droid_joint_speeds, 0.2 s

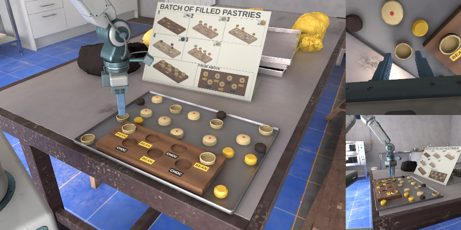R joints -40 34 -23 116 23 34 29, 477 162 46, -1 0 -100, -47 -88 0, 43. Torso joints 456. Base. Camera 106 -513 477, 55 65 -52, 76 -65 0

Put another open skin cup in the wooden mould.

[0.04, 0.08, 0.05, 0.00, 0.04, -0.08, -0.03, 0.61, 0.000, 0.000, 0.000, 0.00]
